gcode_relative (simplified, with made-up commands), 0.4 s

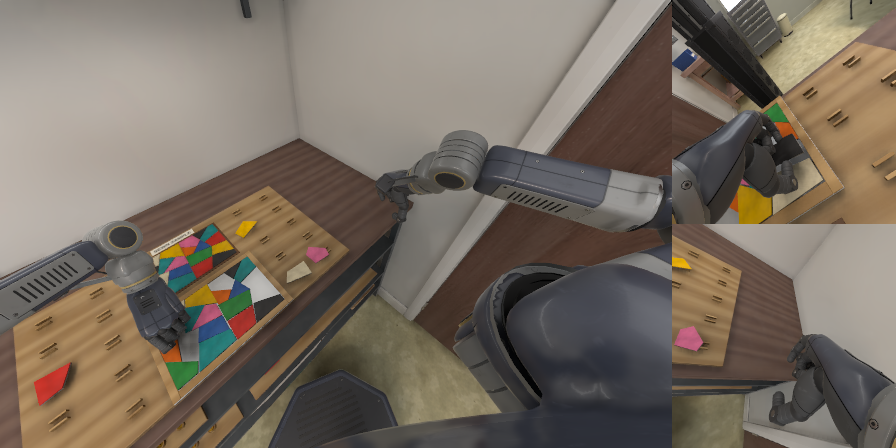R 431 -281 1013, 0 0 -100, 100 -1 0, 32, tips 15 14 109, 16 79 109, 6 44 74, -10 40 66, -22 39 60. L 367 281 868, -3 10 -99, 94 34 0, 18, tips 16 -23 106, 17 -69 107, 6 -43 72, -10 -40 64, -21 -39 58. Base. Camera 106 -26 1415, 61 -22 -76, -34 -94 0

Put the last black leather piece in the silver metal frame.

T1 G91 G1 X0.0 Y0.0 Z0.0 A0.0 B0.0 C0.0 S32.2
T2 G91 G1 X0.0 Y0.0 Z-2.2 A-3.7 B-0.8 C-0.4 S17.5
